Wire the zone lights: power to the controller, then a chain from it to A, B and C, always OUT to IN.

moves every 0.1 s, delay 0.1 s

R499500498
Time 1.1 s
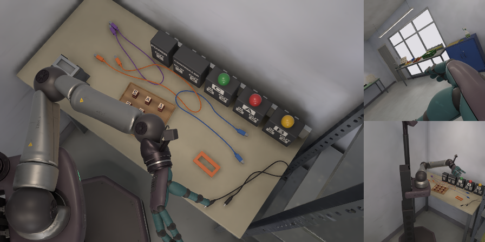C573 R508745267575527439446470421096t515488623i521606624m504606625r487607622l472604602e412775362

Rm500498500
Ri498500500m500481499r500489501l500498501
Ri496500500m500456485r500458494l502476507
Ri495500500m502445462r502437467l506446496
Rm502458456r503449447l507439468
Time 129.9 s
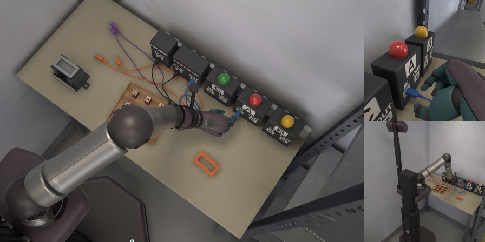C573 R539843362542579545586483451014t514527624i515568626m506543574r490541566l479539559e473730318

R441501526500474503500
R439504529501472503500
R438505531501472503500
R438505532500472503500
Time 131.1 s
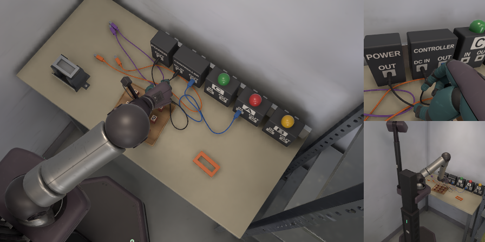C573 R478847392483582555592492539014t514527624i515568626m506543574r490541566l479539559e471727318

R438504535498471502500
R438504534498471502500
R437505534498472502500
R438505534498472501500
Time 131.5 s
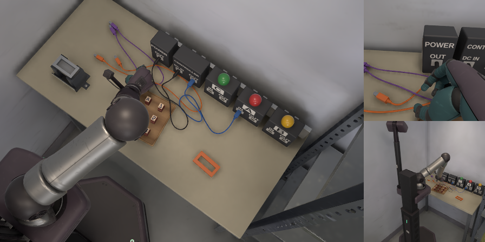C573 R457849403465582545574495567014t514527624i515568626m506543574r490541566l479539559e471730323

R438505535498472501500
R443505532498474501500
R450504528498477501500
R461503521498482501500
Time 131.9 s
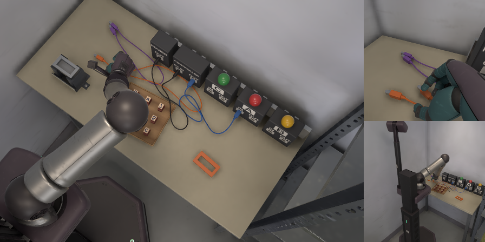C573 R438851414453583530551498586014t514527624i515568626m506543574r490541566l479539559e470736329

R473502514499488500500
R484500508499493500500
hold
hold
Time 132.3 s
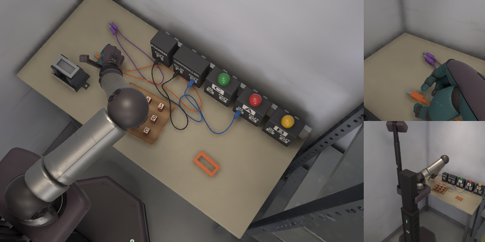C573 R429852418449583522538500592014t514527624i515568626m506543574r490541566l479539559e470740332

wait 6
R500499498
hold
hold
hold
R499503499505500498500t500503501i500494500
R498507499511500496500
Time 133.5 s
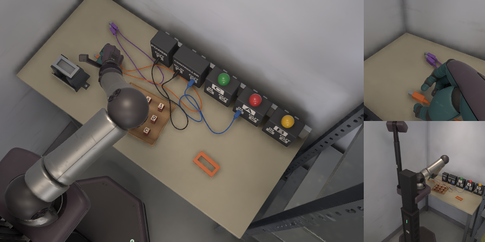C573 R428852418449583521538500592014t514527624i515568626m506543574r490541566l479539559e470740333

R496511499515499494500t501504501i501494500
R495512499518499493500t500501500i500498500
R495512499518500493500t501506498i501494498m500500499r500500499l500500499e509532504
R495512499517500494500t500503500i500499500m499500500l500499500e509532503
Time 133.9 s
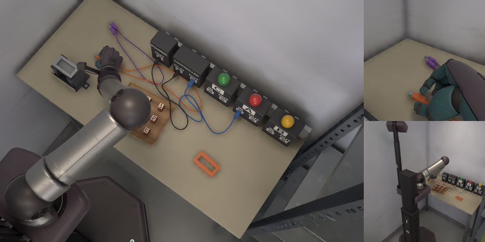C573 R428854419453582532537485592007t515530625i516561626m506543574r490541566l479539559e471745334

R497512499514500495500t500502500m499500500e507530503
R498511498510500496500m500500501l500500501e505525503
R499510498
R500508499502500499500
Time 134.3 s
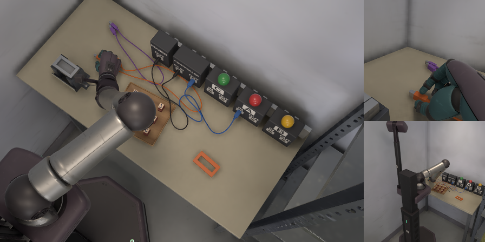C573 R427858419458578545535468588004t515533624i516560626m506543574r490541566l479539559e473755335

R501506501
R502506503r500500501
R503505505498500501500
R503504505497500501500i500496499
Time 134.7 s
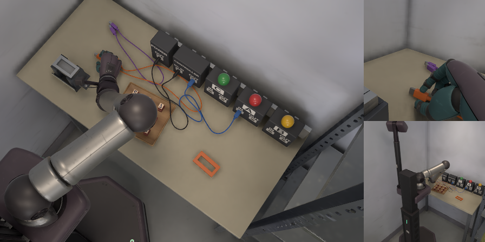C573 R427859420459578548535465587006t515533624i516564626m506544575r490541566l478539560e474758335

R503503505496500502500
R503503506494500502500i500496499
R504503506491500503500
R504502506488500504500i500495498
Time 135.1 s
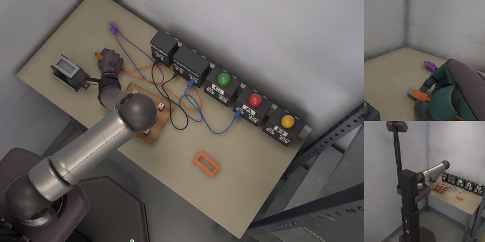C573 R428860422458578545536468588005t515533624i516563626m506544575r490541566l478539560e474757336

R504502506486500506500
R504502506484500507500
R503502506484500506500t497500500
R504501506486500505500t498504499m500500499r500500499
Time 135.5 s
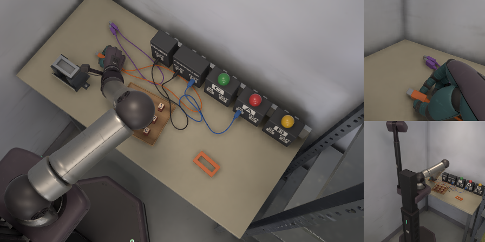C573 R429861424453581534537483591005t517532625i516560625m506544575r490541566l478539560e472754336

R503501506489500504500t498509498i501495499m500500497r500500498l500500498
R503500505492500503500t498513496i501492498r500500497l501500497
R502500503i501491497m500500497r500500497
R501499502t499509497i501492497m500500497r500500497l501501497
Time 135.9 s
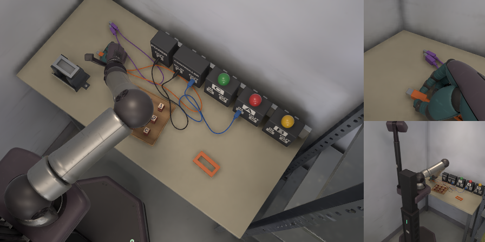C573 R430861426449583523537497593003t517534624i516560625m506544572r490541565l479539558e472753337

Rt499507498i501493498m500500497r500500497
R501498500t500506498i501494498m500500497r500500497l500500498
R500497499t500504499i501496499m500500497r500500497l500500498
R500495499m500500497r500501498
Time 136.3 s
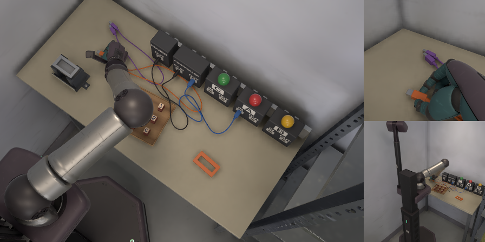C573 R431861426448583521537499593003t516534624i516560625m506544569r490541561l479540555e472753337

R500492499l500501499
R500488499i500496499
R500482499
R500478499
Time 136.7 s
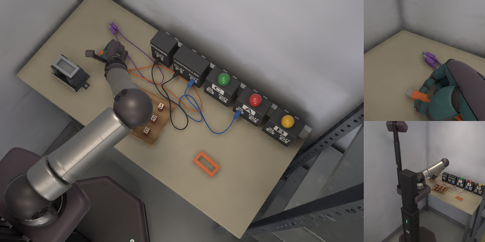C573 R431859426448583521537499593004t516534624i516560625m506544566r490541559l479541554e471751336

R499477499
R499480499
R500484499
R500489499
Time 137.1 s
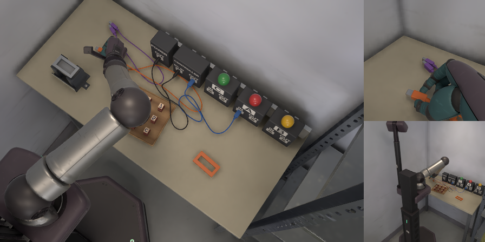C573 R431853426448583521537499593003t516534624i516560625m506544566r490541559l479541554e471745335

hold
hold
hold
hold
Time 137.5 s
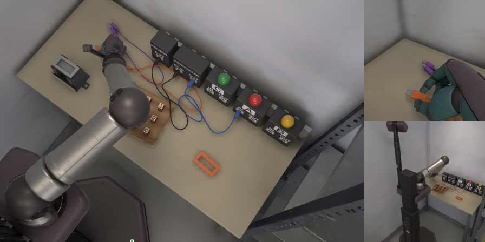C573 R431850427448583521537499593003t516534624i516560625m506544566r490541559l479541554e470743334

R503495497500502501500t502505499m500500501
R506489494500504501500
R513478490501508502500
R519468485502511503500
R525457481503515505500
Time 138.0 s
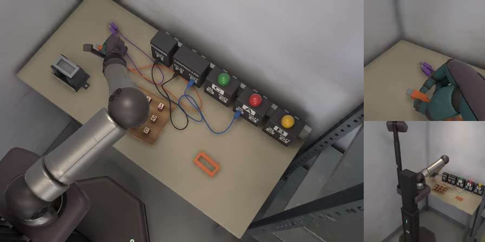C573 R432847425448582523541500591003t517534624i516560625m507544567r490541559l479541554e470740333

R530450477503518506500
R533446476504521506500
R535446474504521505500
R537451472504521504500
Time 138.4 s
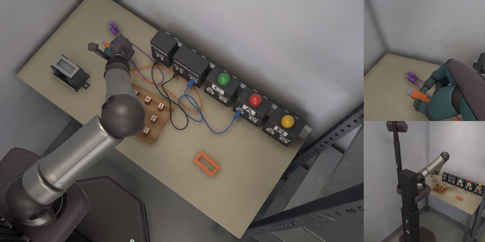C573 R442832420449578536557499582003t518534624i516560625m507544567r490541559l479541554e468726323

R541457470503520504500t500506498i501494498m500500499
R546467467503519503500t500507498i501492498m500500498r499501499l500500499
R551475465502519502500t500504499i501495499
R554482462502518501500m500501500
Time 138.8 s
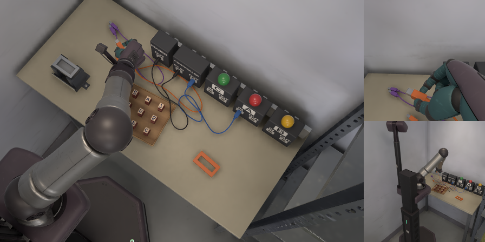C573 R455818411456575550575499567003t517534624i516560625m507544566r490542559l479541553e463713310

R556486461501518501500m500500501r500500501l500500501
R557488461501517501500
R557489461501517501500
R557490461501517500500
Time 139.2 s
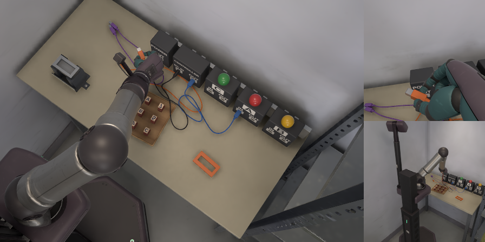C573 R473813400466573559586500550003t517534624i516560625m507544566r490542559l478541554e462708299

R557492461501517500500
R557495461501517500500
R557499461500517500500
R557503461499517500500
